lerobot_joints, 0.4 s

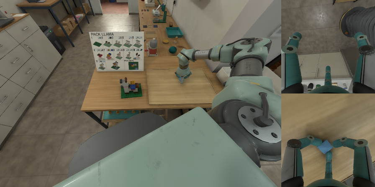R joints 90 70 -122 86 -127 82 -14, 407 -586 853, -9 -30 -95, -97 -21 16, 31, tips 0 -26 132, 18 10 130, -20 14 131. L joints 16 110 1 121 -103 117 -100, 291 448 1167, 0 0 -100, 0 -100 0, 142, tips 0 82 147, 71 -41 147, -71 -41 147. Torso joints 414. Base. Head -27 56. Camera 87 -32 1437, 50 -25 -83, -45 -89 0
{"right_j1.pos": 90.4, "right_j2.pos": 70.0, "right_j3.pos": -122.2, "right_j4.pos": 86.4, "right_j5.pos": -127.2, "right_j6.pos": 81.5, "right_j7.pos": -13.8, "right_grip.pos": 22, "right_thumb_x.pos": 0.0, "right_thumb_y.pos": -25.7, "right_thumb_z.pos": 132.1, "right_index_x.pos": 18.0, "right_index_y.pos": 10.3, "right_index_z.pos": 129.8, "right_middle_x.pos": -20.1, "right_middle_y.pos": 14.4, "right_middle_z.pos": 131.1, "left_j1.pos": 16.3, "left_j2.pos": 109.9, "left_j3.pos": 0.9, "left_j4.pos": 120.9, "left_j5.pos": -103.2, "left_j6.pos": 116.5, "left_j7.pos": -99.6, "left_grip.pos": 100, "left_thumb_x.pos": 0.0, "left_thumb_y.pos": 82.0, "left_thumb_z.pos": 146.6, "left_index_x.pos": 71.1, "left_index_y.pos": -41.0, "left_index_z.pos": 146.5, "left_middle_x.pos": -71.1, "left_middle_y.pos": -41.0, "left_middle_z.pos": 146.5, "t1.pos": 414.4, "forward.pos": 0.0, "left.pos": 0.0, "turn_left.pos": 0.0, "pan.pos": -26.8, "tilt.pos": 56.0}

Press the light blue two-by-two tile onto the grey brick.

{"right_j1.pos": 93.1, "right_j2.pos": 63.7, "right_j3.pos": -120.9, "right_j4.pos": 84.6, "right_j5.pos": -126.2, "right_j6.pos": 87.5, "right_j7.pos": -13.5, "right_grip.pos": 21, "right_thumb_x.pos": 0.0, "right_thumb_y.pos": -23.3, "right_thumb_z.pos": 131.5, "right_index_x.pos": 20.3, "right_index_y.pos": 11.9, "right_index_z.pos": 131.4, "right_middle_x.pos": -19.8, "right_middle_y.pos": 10.6, "right_middle_z.pos": 131.1, "left_j1.pos": 16.1, "left_j2.pos": 109.9, "left_j3.pos": 1.0, "left_j4.pos": 120.8, "left_j5.pos": -103.2, "left_j6.pos": 116.4, "left_j7.pos": -99.6, "left_grip.pos": 100, "left_thumb_x.pos": 0.0, "left_thumb_y.pos": 82.0, "left_thumb_z.pos": 146.6, "left_index_x.pos": 71.1, "left_index_y.pos": -41.0, "left_index_z.pos": 146.5, "left_middle_x.pos": -71.1, "left_middle_y.pos": -41.0, "left_middle_z.pos": 146.5, "t1.pos": 414.4, "forward.pos": 0.0, "left.pos": -0.1, "turn_left.pos": 0.0, "pan.pos": -26.8, "tilt.pos": 56.0}
